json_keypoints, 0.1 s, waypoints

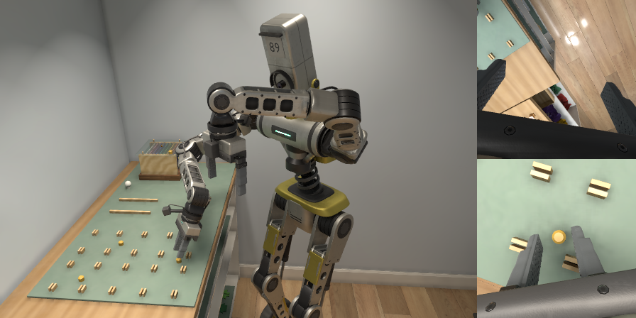R 511 -94 55, 41 -11 -91, -26 -96 0, 34. L 500 197 431, 0 0 -100, 0 100 0, 110. Base. Camera 969 873 860, -55 -73 -41, -78 62 -4
{"right": {"points": [462.1, -81.2, 163.6, 518.0, -67.9, 54.8, 503.7, -120.4, 54.7]}, "left": {"points": [499.7, 197.5, 550.6, 499.6, 262.4, 430.5, 499.8, 132.4, 430.6]}, "base": [0.0, 0.0, 0.000]}

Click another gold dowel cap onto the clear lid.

{"right": {"points": [461.2, -80.7, 154.4, 517.3, -68.0, 45.6, 503.2, -120.6, 45.9]}, "left": {"points": [499.8, 197.0, 550.8, 499.8, 261.9, 430.8, 500.0, 131.9, 430.9]}, "base": [-0.5, 0.1, 0.000]}
